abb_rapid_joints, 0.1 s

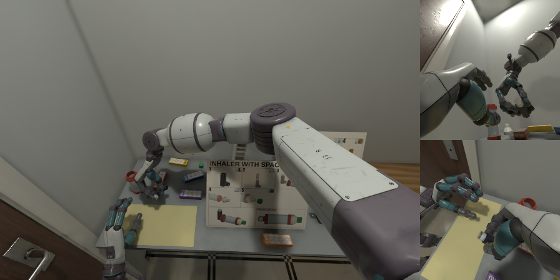R joints 92 2 -108 73 111 -62 -15, 542 217 93, -39 -36 -85, 1 92 -40, 20, tips 21 34 154, 34 75 154, 9 75 154. L joints -21 10 4 111 15 39 13, 460 290 110, 98 -13 -14, -17 -26 -95, 77, tips 21 -9 153, 34 -106 155, 9 -106 155. Torso joints 550. Base. Camera 138 -4 737, 76 -3 -65, -5 -100 0
T_ROB_R: MoveAbsJ [92.1,2.3,-108.0,73.2,110.8,-62.2,-15.2], vmax, fine, tool0;
T_ROB_R: g_MoveTo 20.3;
T_ROB_R: Set_thumb [20.7,34.4,153.6];
T_ROB_R: Set_index [33.5,74.8,154.1];
T_ROB_R: Set_middle [8.8,75.5,154.3];
T_ROB_L: MoveAbsJ [-21.1,10.0,4.5,111.0,15.4,38.7,13.4], vmax, fine, tool0;
T_ROB_L: g_MoveTo 76.6;
T_ROB_L: Set_thumb [21.4,-9.3,153.3];
T_ROB_L: Set_index [33.8,-106.2,154.7];
T_ROB_L: Set_middle [9.2,-106.4,154.8];
Set_torso [549.6];
Set_base [0.0,0.0,0.0];

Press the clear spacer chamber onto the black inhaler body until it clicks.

T_ROB_R: MoveAbsJ [92.0,2.1,-107.8,72.8,111.2,-62.7,-15.7], vmax, fine, tool0;
T_ROB_R: g_MoveTo 5.6;
T_ROB_R: Set_thumb [26.1,74.6,138.4];
T_ROB_R: Set_index [30.9,56.9,147.1];
T_ROB_R: Set_middle [7.5,57.4,145.4];
T_ROB_L: MoveAbsJ [-20.6,9.8,3.3,109.0,26.3,43.3,11.5], vmax, fine, tool0;
T_ROB_L: Set_thumb [21.5,-9.0,153.2];
T_ROB_L: Set_index [33.8,-106.4,154.7];
T_ROB_L: Set_middle [9.2,-106.7,154.8];
Set_base [0.0,-0.1,0.0];
